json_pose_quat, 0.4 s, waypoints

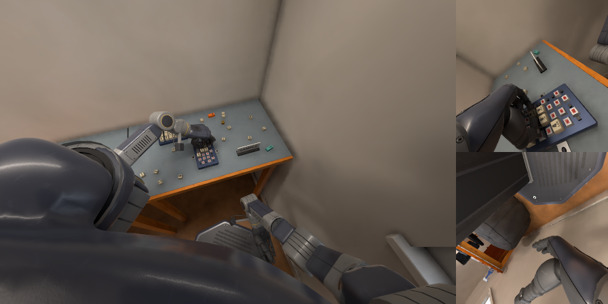R 108 -149 656, -73 -62 27, -19 -19 -96, 96, tips 15 -12 123, 21 106 124, 4 106 125, -13 107 122, -28 104 102. L 438 259 827, 3 -5 -100, -65 76 -6, 6, tips 18 -31 107, 18 -59 109, 7 -44 66, -10 -41 59, -21 -41 54. Base. Camera 96 25 1438, 49 18 -86, 34 -94 0
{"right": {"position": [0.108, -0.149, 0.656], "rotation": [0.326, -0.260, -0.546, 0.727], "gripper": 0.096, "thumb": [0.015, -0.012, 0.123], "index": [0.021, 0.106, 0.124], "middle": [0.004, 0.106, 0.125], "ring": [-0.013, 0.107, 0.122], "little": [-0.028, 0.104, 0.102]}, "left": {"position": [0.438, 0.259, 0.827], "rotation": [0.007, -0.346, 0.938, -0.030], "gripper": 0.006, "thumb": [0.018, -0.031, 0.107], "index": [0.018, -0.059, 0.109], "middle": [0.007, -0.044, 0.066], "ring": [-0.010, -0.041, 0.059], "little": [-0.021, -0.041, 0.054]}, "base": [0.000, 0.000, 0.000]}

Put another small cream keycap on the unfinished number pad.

{"left": {"position": [0.438, 0.259, 0.825], "rotation": [0.008, -0.345, 0.938, -0.029], "gripper": 0.000, "thumb": [0.017, -0.032, 0.105], "index": [0.019, -0.054, 0.106], "middle": [0.006, -0.044, 0.066], "ring": [-0.010, -0.042, 0.058], "little": [-0.021, -0.041, 0.053]}}
